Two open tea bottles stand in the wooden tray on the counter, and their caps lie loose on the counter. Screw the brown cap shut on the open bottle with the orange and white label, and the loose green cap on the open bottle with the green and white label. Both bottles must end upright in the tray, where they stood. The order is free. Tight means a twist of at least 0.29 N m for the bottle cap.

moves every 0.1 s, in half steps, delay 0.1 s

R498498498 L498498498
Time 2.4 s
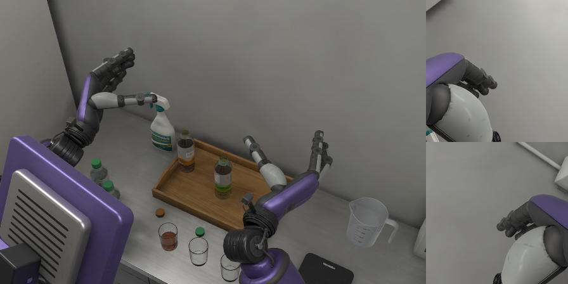C545 R550750497490488599599505511168t526482716i537682718m507683719r478684713l451681680e577850371 L440747566590489543544520412168t526518716i537318718m507317719r478316713l451319680e309848523

hold
Li502500500m501500500r500518502l500504502
Li503500500m502500500r501572489l503539511
Li504500500m503500500r503603448l510593492
Lm503500500r504589407l513606444
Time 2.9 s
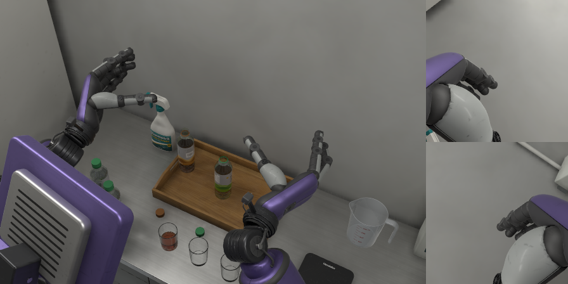C545 R550750497490488599599505511168t526482716i537682718m507683719r478684713l451681680e577850371 L440747566590489543544520412168t526518716i539318718m508317719r478343714l452330685e309848523

Lr503541418l507566419
Lr502508456l504519435
Ll500499477
Lr501500497l501500497
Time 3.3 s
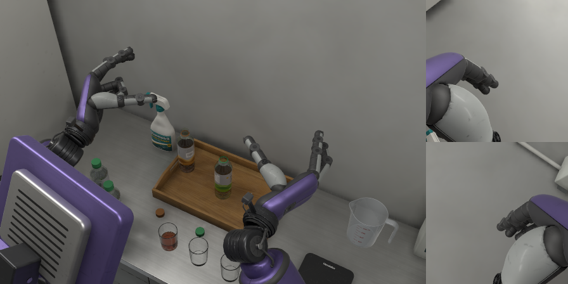C545 R550750497490488599599505511168t526482716i537682718m507683719r478684713l451681680e577850371 L440747566590489543544520412168t526519716i541318718m511317719r482430619l462432613e309848523

Lr500499498l501500497
Ri501500500m501500500r500482502l500496502 Ll501500497
Ri503500500m502500500r501428488l503461511 L498498496l501500497
Ri504500500m503500500r503397448l510407492 Ll500500497
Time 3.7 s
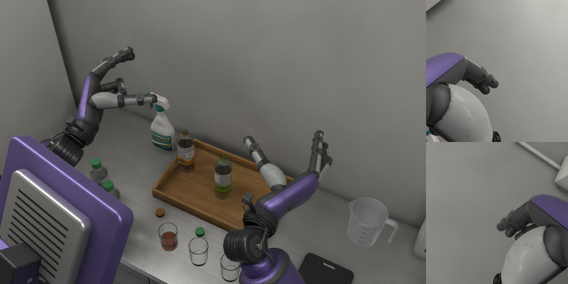C545 R550750497490488599599505511168t526482716i537682718m507683719r478680713l451680681e577850371 L440747566590489543544520412168t526519716i541318718m511317719r483430616l463432607e309848523

Rm503500500r504412407l513394444
Rr503459419l509431421
Rr502492456l503480437
Rl500500475
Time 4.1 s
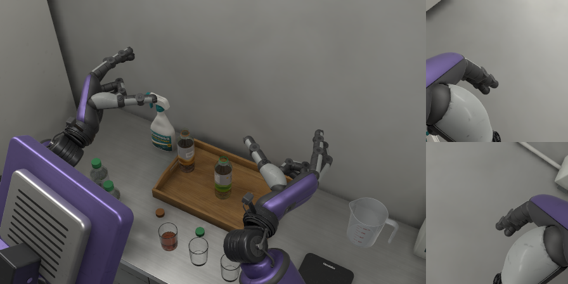C545 R550750497490488599599505511168t526481716i541682718m511683719r482570628l463566634e577850370 L440747566590489543544520412168t526519716i541318718m511317719r483429616l463432604e309849523

Rr501500497l500503492
Rl501502495 Le490490504
Le472468513
Rr500500499l501500497 Le461454519
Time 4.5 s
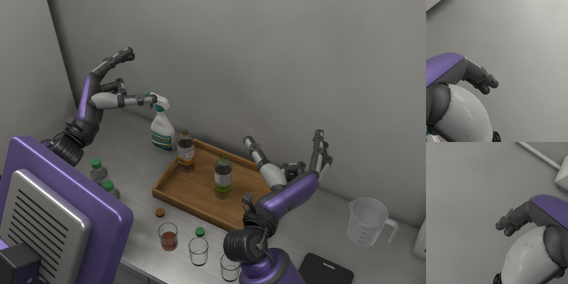C545 R550750497490488599599505511168t526481716i541682718m511683719r483570617l462568607e577850371 L440747566590489543544520412168t526519716i541318718m511317719r483429616l463432604e308848524

R498498496 Le457448521
Le457444521
Le459442519
Le462442515
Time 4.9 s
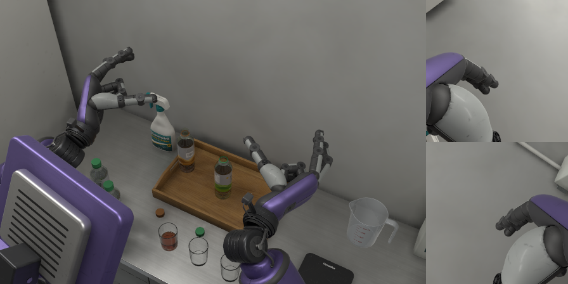C545 R550750497490488599599505511168t526481716i541682718m511683719r483570616l463568604e577850370 L440747566589488543545519413168t526519716i541318718m511317719r483429616l463432604e300837528

Le464442513
Le466444513
Le470444511
Le470442511
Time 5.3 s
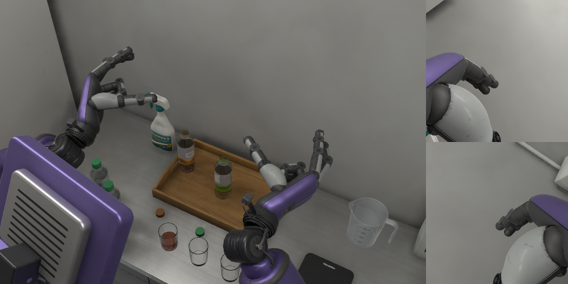C545 R550750496490488599599505511168t526481716i541682718m511683719r483570616l463568604e577850370 L440747566589488543545519413168t526519716i541318718m511317719r483429616l463432604e292824531

Le474444509
Le478448507
Le480448505
Le480448505
